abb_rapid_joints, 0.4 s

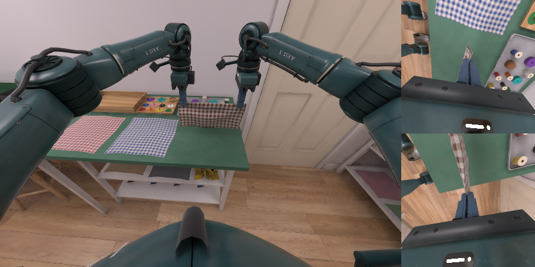R joints 98 27 -81 69 -89 105 -40, 558 -172 183, 0 -2 -100, 99 -12 0, 2. L joints 102 3 -90 44 -82 99 -54, 587 42 180, 0 0 -100, 99 -11 0, 2. Torso joints 280. Base. Camera 113 -4 435, 75 -3 -66, -4 -100 0
T_ROB_R: MoveAbsJ [97.7,27.0,-80.7,69.3,-88.8,105.0,-40.4], vmax, fine, tool0;
T_ROB_R: g_MoveTo 2.0;
T_ROB_L: MoveAbsJ [101.8,2.9,-89.7,44.4,-82.5,99.2,-54.4], vmax, fine, tool0;
T_ROB_L: g_MoveTo 1.9;
Set_torso [279.6];
Set_base [0.0,0.0,0.0];

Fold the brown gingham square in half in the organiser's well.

T_ROB_R: MoveAbsJ [100.2,26.9,-83.5,68.6,-86.2,104.3,-40.7], vmax, fine, tool0;
T_ROB_R: g_MoveTo 2.3;
T_ROB_L: MoveAbsJ [102.6,2.5,-89.4,43.4,-82.3,100.0,-54.8], vmax, fine, tool0;
T_ROB_L: g_MoveTo 0.0;
Set_torso [277.8];
